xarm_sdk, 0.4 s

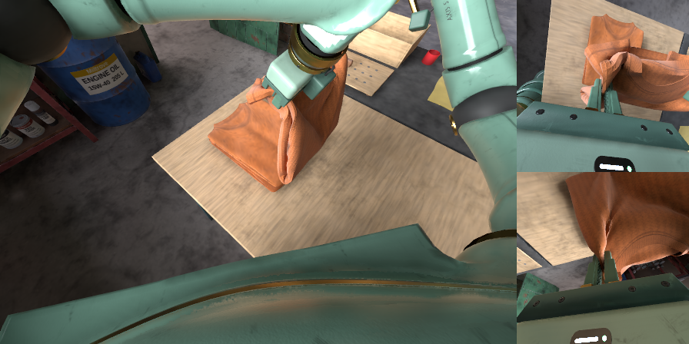R 538 -276 1136, 21 37 -91, -66 74 15, 7. L 409 -118 1134, 39 13 -91, 57 -81 13, 7. Base. Camera 120 -14 1389, 48 -10 -87, -20 -98 0
right.set_servo_cartesian([538.4, -276.0, 1136.1, 170.8, 23.2, -141.8])
right.set_gripper_position(54)
left.set_servo_cartesian([408.5, -118.0, 1133.6, 172.0, -22.8, 37.9])
left.set_gripper_position(55)
base.move(0.0, 0.0, 0.0)

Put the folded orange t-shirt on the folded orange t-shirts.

right.set_servo_cartesian([556.6, -268.2, 1115.4, 171.1, 23.3, -141.7])
right.set_gripper_position(40)
left.set_servo_cartesian([428.1, -109.5, 1112.7, 171.6, -23.1, 38.1])
left.set_gripper_position(43)
base.move(0.2, -0.1, 0.0)
